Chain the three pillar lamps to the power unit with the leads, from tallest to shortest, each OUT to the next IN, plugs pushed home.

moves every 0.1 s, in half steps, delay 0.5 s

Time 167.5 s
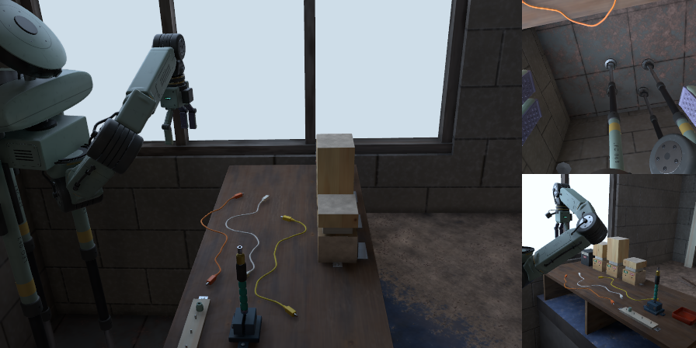C524 R440620589500600500473500404120e419596509

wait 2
R496502504502502502500
R493506511506506506500
R487508517511512507500
R480510524513516511500
R472512532517520515500
R469512538520526521500
R463508545522532527500e489506487
R457504549524538532500
R452500556525544538500
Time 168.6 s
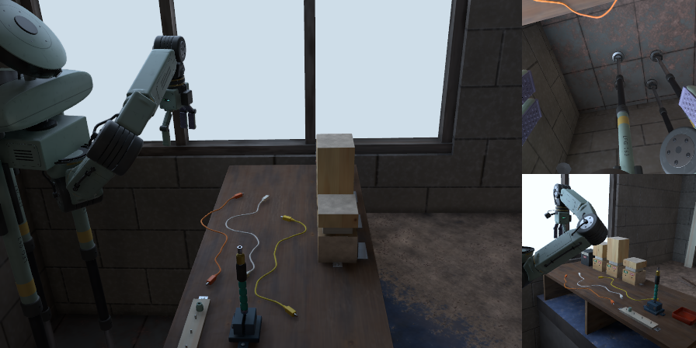C524 R438621591496600506467504406120e419597508

R452490558525548546500
R450480564526554554500
R454470563524558562500
R460460563521560573500
R470448562520564583500
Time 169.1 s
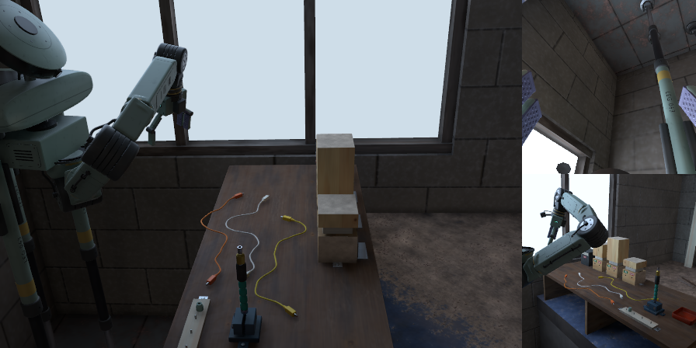C524 R428623603478593528439510421120e417598506

R484438559518566591500e484524473
R502430554515566599500e484526473
R521428545512564607500e482528473
R545432535510564616500e480528473
R566438525511562624500e478528473
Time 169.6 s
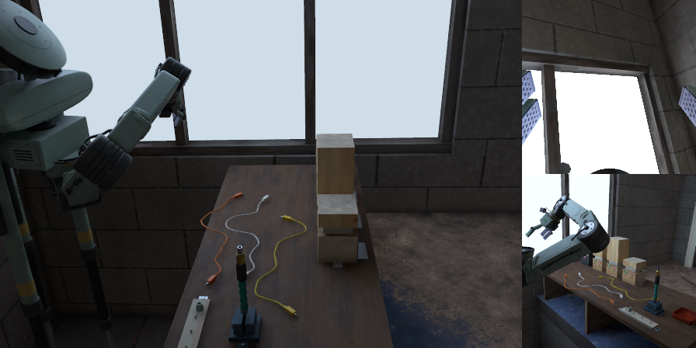C524 R416616620457565563410477462120e414602501

R585450516513558627500
R605464507517558627500
R616484498518556615500
R620506494515554599500e491504493
R612530490508550582500
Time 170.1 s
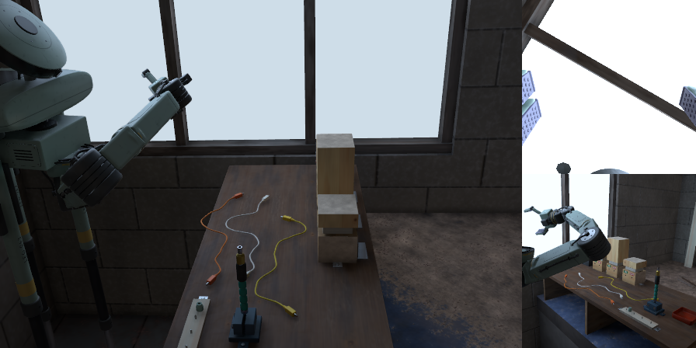C524 R421598632466515593461408500120e409607494

R601556487499548574500
R587574480493544569500e498490504
R572592471487542567500e494486504
R561608456483544567500e492490503
R553616434481544568500e488496497
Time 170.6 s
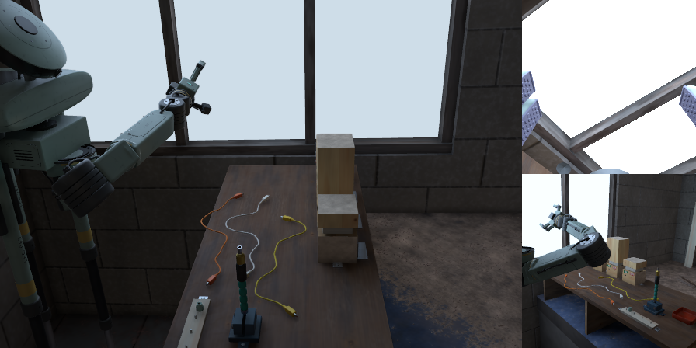C524 R450593633517490598558421481120e405611490

R546614415481546566500e479498491
R535606401480546564500e475500490
R521594396482542559500e473504488
R505584395484538555500e471506486
R491574404486534551500e473504488
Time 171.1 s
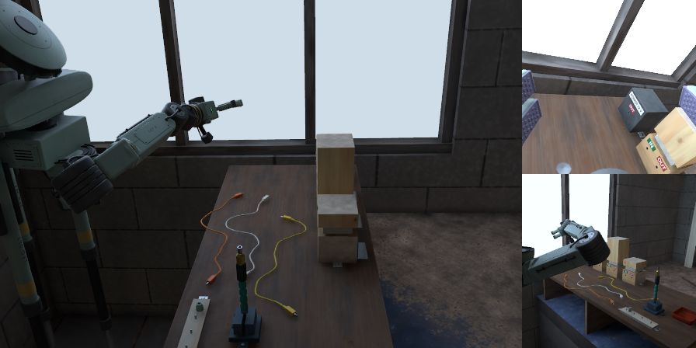C524 R470617625552522583583465457120e405610491

R480564415487530547500e475502490
R475550430489522541500
R472540440490518535500
R470534450492516531500
R475524464494512525500
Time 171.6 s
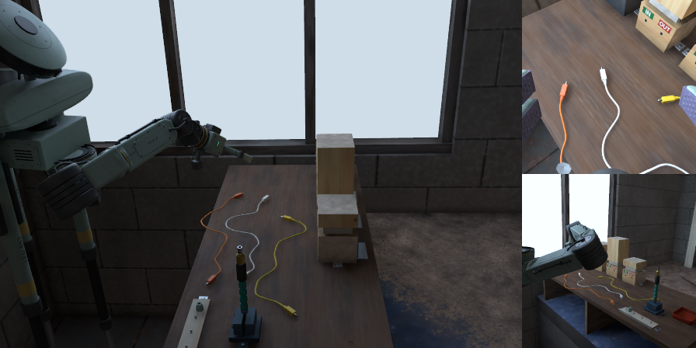C524 R476643598554563555571501429120e398612487

R480516473495508518500
R487510483497504512500
R493506492
hold
R500500500
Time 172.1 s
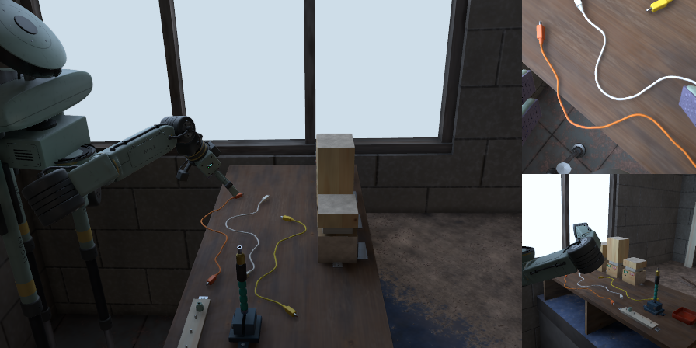C524 R468655581538583541553516417120e391613484

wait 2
B501502500
B503508500
B507517501
B511526501
B514531501
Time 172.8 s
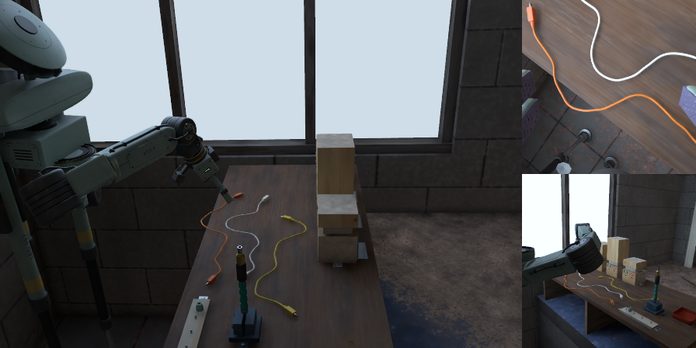C524 R466657578533586538550519415120e390613484

B514532501
B513530501
B510524500
B506514500
hold
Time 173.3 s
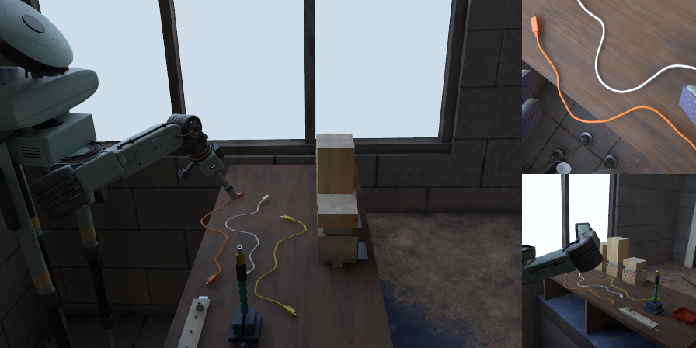C524 R470657584533586538550519415120e395613490

hold
hold
hold
hold
hold
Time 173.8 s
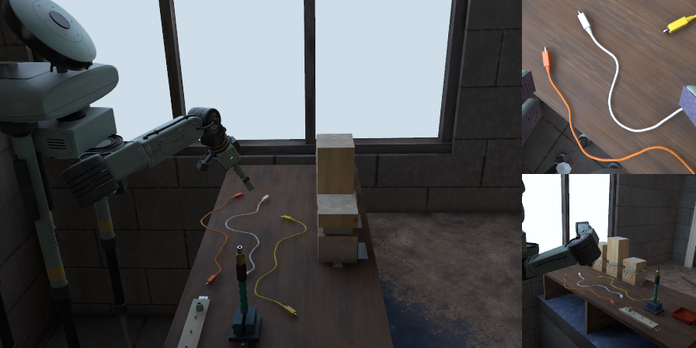C524 R480657596533587538550518415120e405613502

R509502515496494502500e534508506
R518504531494488502460e567518514
R527510546490482503460e584506528
R532512556486478503460e599504542
R534516562484476503460e606514549
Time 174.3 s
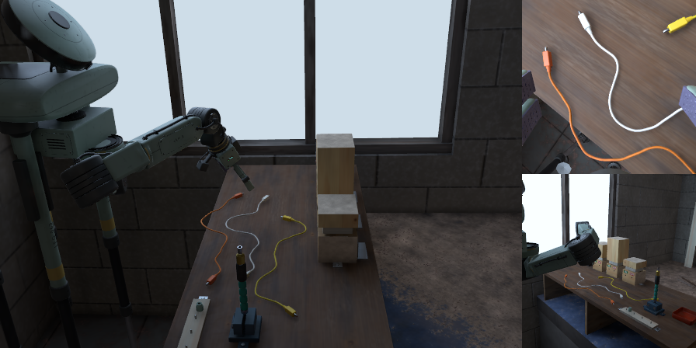C524 R480657596533586538550518415120e404613502

R534520562486474503460e596508556
R532526558486474503460
R530532554484474501460
R527546546484476499460
R523552539486476499460
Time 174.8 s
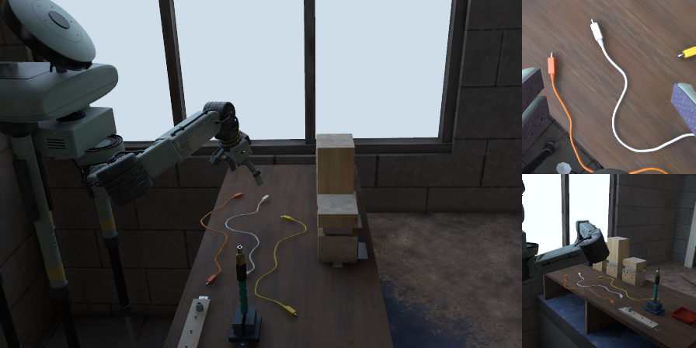C524 R486659607525590535562513423105e422615507

R514548523488478499466e534508532
R505536508490480497500
R502520500
hold
R500500500500500500500
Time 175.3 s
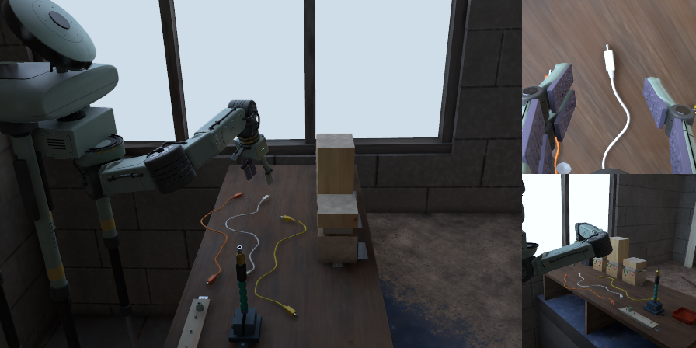C524 R494669621515595526579504438060e444616523

hold
R500504500
R500520500
R498538498
R498544498500498500500
R500540498500498500470e504514498
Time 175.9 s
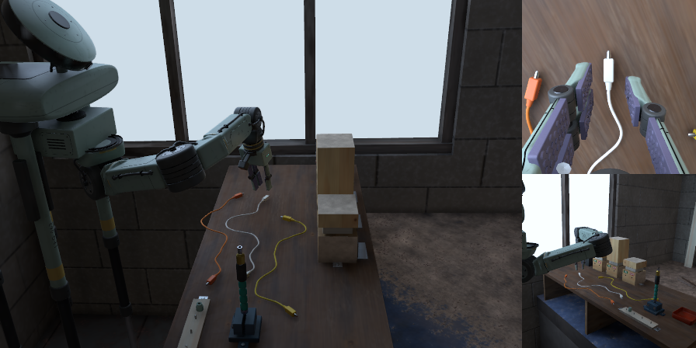C524 R495676623514597522585500448030e450618528

R500528500e502506500
R500516500
hold
hold
hold
